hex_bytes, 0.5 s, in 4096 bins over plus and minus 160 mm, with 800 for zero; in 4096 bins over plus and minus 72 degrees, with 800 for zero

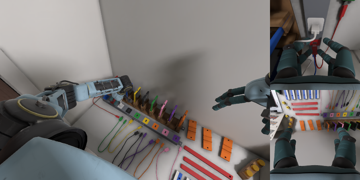R 319 345 188, 0 100 0, -82 0 57, 112, tips 19 -66 131, 19 66 131, -19 66 131, -19 -66 131. L -131 705 486, -35 92 16, -53 -5 -85, 30, tips 19 28 131, 19 -18 131, -19 -15 131, -19 14 132. Base. Camera 772, 0 78 63, 100 0 0

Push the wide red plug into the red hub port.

80080080080080080000080080080080080080080080080080080080084780D8218147E6807BB7800800800800800800800800800800800800800800800
